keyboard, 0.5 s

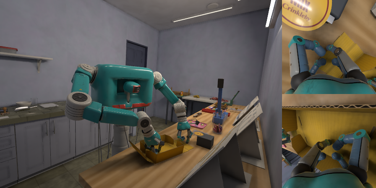R 112 385 673, 44 85 27, -88 37 28, 3, tips 0 2 122, 20 0 91, 0 19 91, -20 0 91. L 306 387 793, 20 94 -29, 51 -35 -79, 6, tips 0 0 123, 19 0 91, 0 -19 91, -19 0 91. Base. Camera 399, 1 13 99, 100 -5 0

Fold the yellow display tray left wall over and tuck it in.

R> z5 thumb 0 -3 2 L> a2 r10 s2
